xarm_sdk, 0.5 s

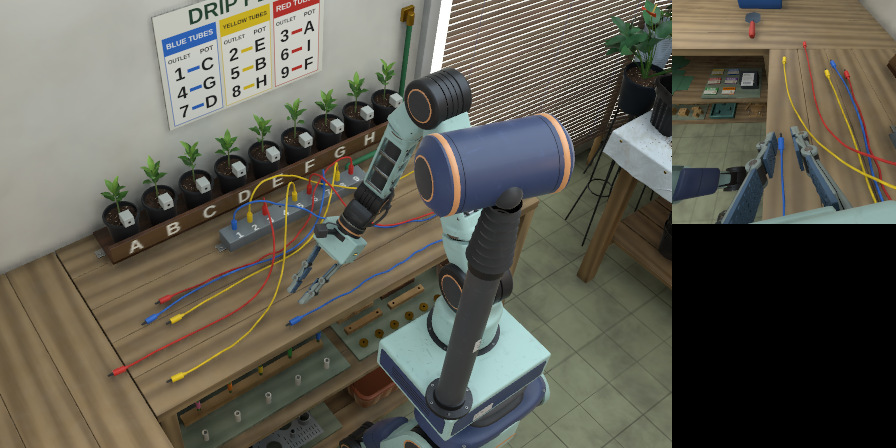R 351 184 104, 4 64 -77, 97 17 19, 26. Base. Camera -536 780 1486, 54 -41 -73, -58 -82 4
arm.set_servo_cartesian([351.1, 183.6, 104.4, 166.2, -37.8, 108.6])
arm.set_gripper_position(158)
base.move(0.0, 0.0, 0.0)

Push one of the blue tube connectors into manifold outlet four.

arm.set_servo_cartesian([350.2, 190.8, 59.4, 179.2, -44.5, 89.0])
base.move(-0.2, 0.2, 0.0)
